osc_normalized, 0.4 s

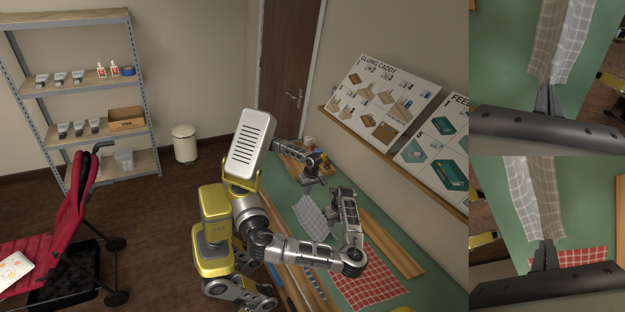R 441 -84 103, -1 10 -100, 100 8 0, 2. L 426 126 104, 1 -1 -100, -100 -7 -1, 2. Base. Camera -181 -761 1093, 20 77 -60, 97 -24 0

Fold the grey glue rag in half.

[-0.390, 0.171, 0.209, 0.000, 0.000, 0.000, 1.00, -0.397, 0.164, 0.204, -0.001, 0.004, 0.007, 1.00, 0.000, 0.000, 0.000]
